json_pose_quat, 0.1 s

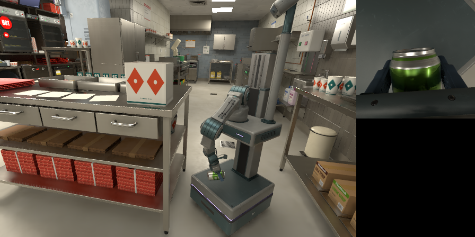R 154 15 349, -36 27 -89, 61 79 -1, 65. Camera 1031 744 1171, -53 -78 -34, -83 55 2
{"arm": {"position": [0.154, 0.015, 0.349], "rotation": [0.221, -0.314, -0.921, -0.071], "gripper": 0.065}}

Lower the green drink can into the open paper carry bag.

{"arm": {"position": [0.144, 0.014, 0.349], "rotation": [0.221, -0.314, -0.921, -0.070], "gripper": 0.062}}
